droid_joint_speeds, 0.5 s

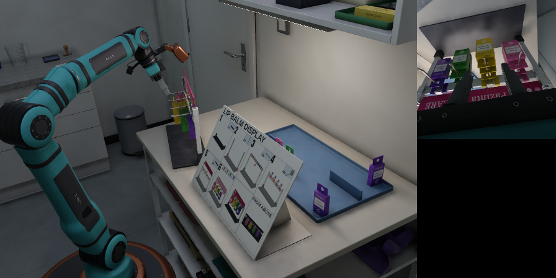R joints -30 -18 105 -18 81 53, 487 169 238, 34 -16 -93, 38 93 -2, 53. Base. Camera -151 -1142 809, 46 74 -49, 82 -56 -8

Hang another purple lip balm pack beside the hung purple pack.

[0.55, 0.03, -0.22, 0.24, 0.16, -0.71, 0.52, 0.000, 0.000, 0.000]
